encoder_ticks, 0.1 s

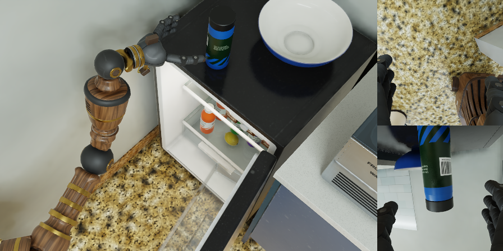R joints 92 37 68 -32 -85 -81, 545 -759 797, 34 -91 -22, 94 35 0, 125, tips 0 -72 145, 23 70 146, 0 71 147, -23 70 147. L joints -2 147 114 -36 67 -76, 434 371 451, 0 0 -100, 0 -100 0, 126, tips 0 76 145, 23 -74 147, 0 -74 147, -23 -74 147. Torso joints 199. Camera -207 -602 1751, 45 -11 -88, -19 -98 2
3099,2470,2826,1682,1079,1131,125,0,-72,145,23,70,146,0,71,147,-23,70,147,2020,3718,3349,1636,2814,1184,126,0,76,145,23,-74,147,0,-74,147,-23,-74,147,199

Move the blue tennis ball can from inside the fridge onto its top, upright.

3096,2463,2849,1675,1057,1124,125,0,-72,144,23,70,146,0,71,147,-23,70,147,2021,3718,3350,1636,2813,1184,126,0,76,145,23,-74,147,0,-74,147,-23,-74,147,199
